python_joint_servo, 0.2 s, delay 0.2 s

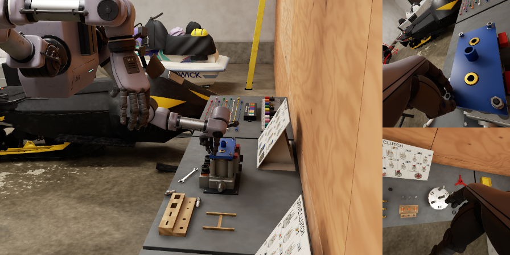R joints 1 118 97 -71 82 -137, 377 -456 1452, -40 23 -89, 71 -54 -46, 96, tips 15 -12 123, 26 105 124, 5 106 125, -16 106 122, -40 102 103. L joints 28 2 54 -29 -102 123, 486 392 990, 1 0 -100, 58 -82 1, 16, tips 15 -31 125, 22 -61 125, 5 -62 125, -11 -40 66, -27 -38 59. Torso joints 698. Base. Camera 692 -1421 1753, -16 93 -33, 99 16 -2
right.servo_j([0.012, 2.064, 1.697, -1.232, 1.431, -2.396])
right.gripper.move(0.096)
right.move_thumb(0.015, -0.012, 0.123)
right.move_index(0.026, 0.105, 0.124)
right.move_middle(0.005, 0.106, 0.125)
right.move_ring(-0.016, 0.106, 0.122)
right.move_little(-0.040, 0.102, 0.103)
left.servo_j([0.485, 0.040, 0.937, -0.498, -1.778, 2.150])
left.gripper.move(0.016)
left.move_thumb(0.015, -0.031, 0.125)
left.move_index(0.022, -0.061, 0.125)
left.move_middle(0.005, -0.062, 0.125)
left.move_ring(-0.011, -0.040, 0.066)
left.move_little(-0.027, -0.038, 0.059)
torso.move(0.698)
base.move(0.000, 0.000, 0.000)

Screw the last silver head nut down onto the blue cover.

right.servo_j([0.013, 2.064, 1.696, -1.232, 1.432, -2.398])
left.servo_j([0.692, 0.086, 0.622, -0.234, -1.887, 2.640])
left.gripper.move(0.010)
left.move_thumb(0.015, -0.032, 0.125)
left.move_index(0.021, -0.060, 0.126)
left.move_middle(0.005, -0.053, 0.126)
